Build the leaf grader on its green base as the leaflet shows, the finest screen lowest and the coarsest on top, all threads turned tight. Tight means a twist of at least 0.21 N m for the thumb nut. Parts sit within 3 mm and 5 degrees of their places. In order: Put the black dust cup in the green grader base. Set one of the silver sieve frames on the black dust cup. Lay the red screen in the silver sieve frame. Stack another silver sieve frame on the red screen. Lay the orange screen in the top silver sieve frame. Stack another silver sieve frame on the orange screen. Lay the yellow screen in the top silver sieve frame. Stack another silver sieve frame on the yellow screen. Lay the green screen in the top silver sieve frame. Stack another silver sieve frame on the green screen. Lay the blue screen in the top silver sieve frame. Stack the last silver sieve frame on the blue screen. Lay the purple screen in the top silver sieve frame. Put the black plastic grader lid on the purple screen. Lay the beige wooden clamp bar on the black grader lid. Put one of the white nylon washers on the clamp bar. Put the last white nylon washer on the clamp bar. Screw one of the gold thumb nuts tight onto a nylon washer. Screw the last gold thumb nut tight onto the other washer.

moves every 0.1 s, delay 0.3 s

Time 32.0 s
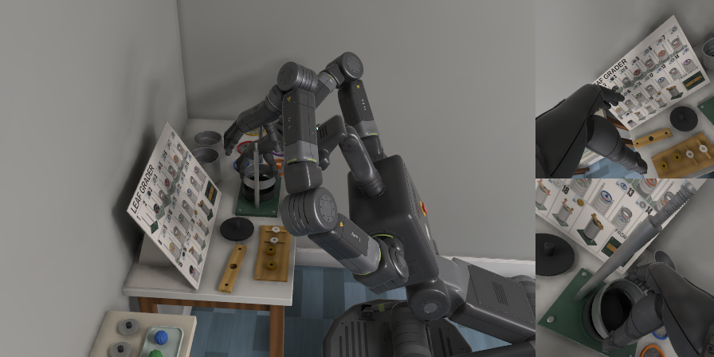C537 R493761614500600500400500508093t515489623i522596625m504599625r487596622l472592608e562704677 L491697553500600500600500492096t515512623i521394624m504394625r487393622l472396602e523696489

R500507499
R501509500
R501510500
R501509500t499537504i498478501m501485500r501493500
R501505499t499512503i499492501m500495500r500498500
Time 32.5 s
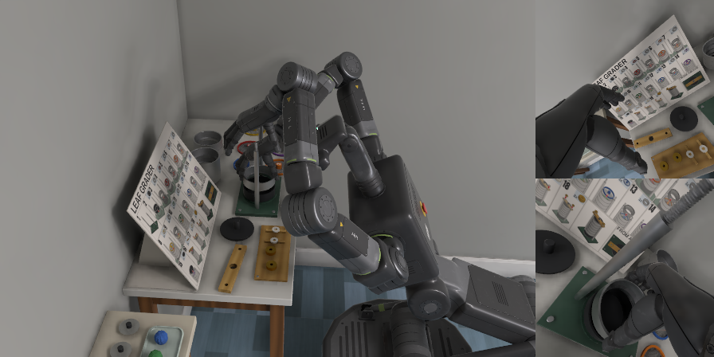C537 R492763613501600502400501508093t515489623i522596625m504599625r487596622l472592608e561703676 L491697553500600500600500492096t515512623i521394624m504394625r487393622l472396602e523696489

R501502499t500499500i500501500m500501500r500501500
Ri500502500r500502500l500502500
Rt500499499i500502500m500502500r500502500
Rt500498499i500502500m500502500r500503500l500503499
Rt500495497i500506500m500507500r500507500l500506497
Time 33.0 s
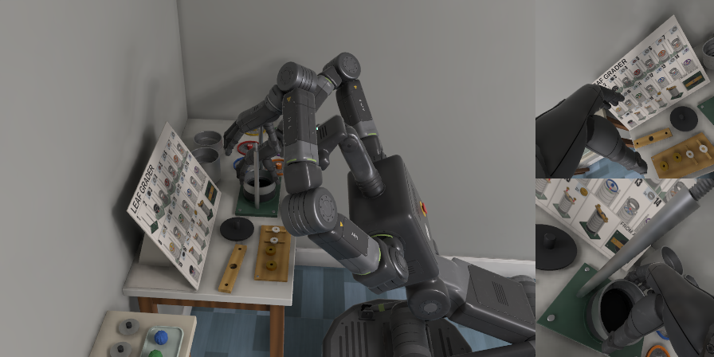C537 R492767614501600502400501508096t515486622i521597625m504600625r487596622l472592608e560704677 L491697553500600500600500492096t515512623i521394624m504394625r487393622l472396602e523696489

Rt500493495i500512496m500511497r500514497l500508496
Rt500496497i500510496r501512497l500511494
Rt500499499m500505498l499514492
R501496500t502502502l499512493
R501488499
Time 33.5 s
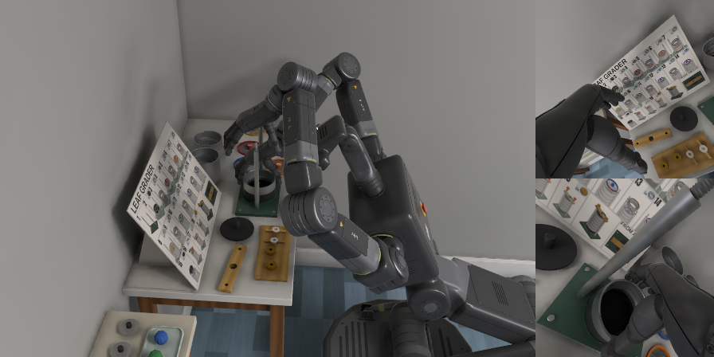C537 R492767614501600502400501508096t515481619i521607623m504609624r487608620l473596606e560704677 L491697553500600500600500492096t515512623i521394624m504394625r487393622l472396602e523696489

R499478499t500499500i500498502m500496502r500497502l500495503
R493465499t498504502i499492504m500491503r500491503l500489506
R486457501t498509504i499488504m500488502r500488502l500489506
R477457507t499513504i500486502m500489501r500488501l500491504e493496494
R472464518501501499500t500512503i500490501m500489500r500489500l500492503e491501498
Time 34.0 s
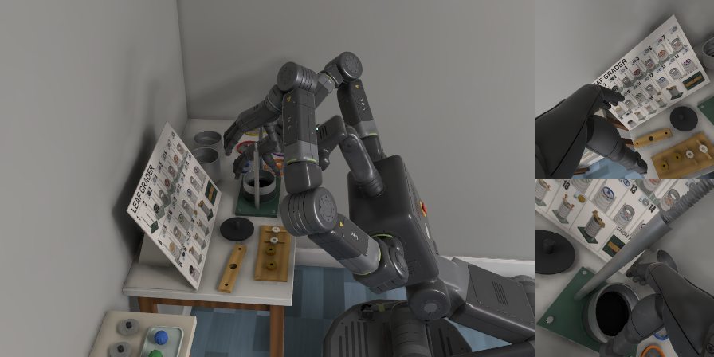C537 R492761614501600502400501508096t516481620i522611622m504610624r488611620l472605602e561703676 L491697553500600500600500492096t515512623i521394624m504394625r487393622l472396602e523696489

R473475534501505499500t500509501i500490500m500488500r500487500l500489502
R479486546502508500500t500507500i500488500m500488500r500488500l500489500
R486497552502511500500t500510500i500489500m500488500r500488500
R491506553503513500500t500512500i500489500m500488500r500488500
R495514553504515500500t500512500i500488500m500488500r500488500l499500499
